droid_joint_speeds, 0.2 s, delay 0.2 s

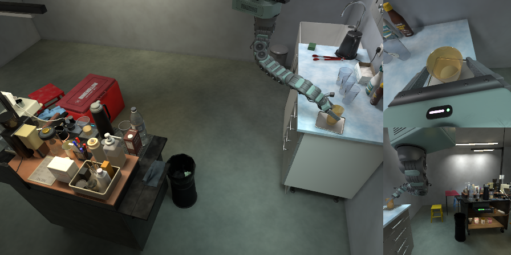R joints 64 20 -26 10 19 -28 120, 834 -122 1001, 59 49 -64, 64 -77 0, 110. Torso joints 295. Base. Camera 1123 -1665 2230, -53 45 -72, 69 72 -5

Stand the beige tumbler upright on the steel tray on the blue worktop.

[0.09, -0.02, -0.03, 0.18, 0.00, -0.24, 0.15, 0.00, 0.000, 0.000, 0.000, 0.00]
